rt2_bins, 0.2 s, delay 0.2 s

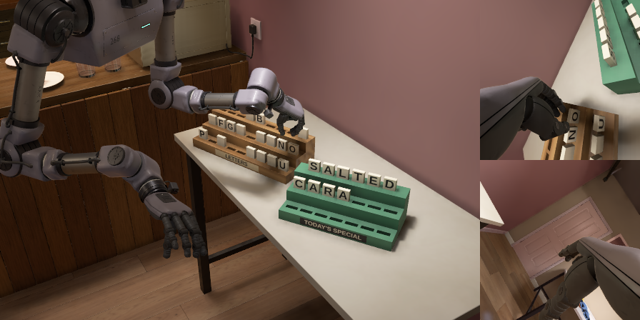R 422 -327 213, 38 -48 -79, 86 -13 49, 96, tips 15 -12 123, 26 105 124, 5 106 125, -16 106 122, -40 102 103. L 365 345 166, -25 21 -94, -78 -62 7, 17, tips 15 -31 125, 22 -63 125, 5 -62 125, -11 -40 66, -27 -38 59. Base. Camera 975 -1012 965, -43 74 -52, 87 48 -4

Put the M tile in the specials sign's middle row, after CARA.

0 128 128 128 128 128 128 0 128 128 128 128 128 128 128 128 128 128 128 128 128 128 128 109 140 116 152 125 173 210 128 128 128 128 128 128 128 128 128 128 128 128 128 128 128 128 128 128
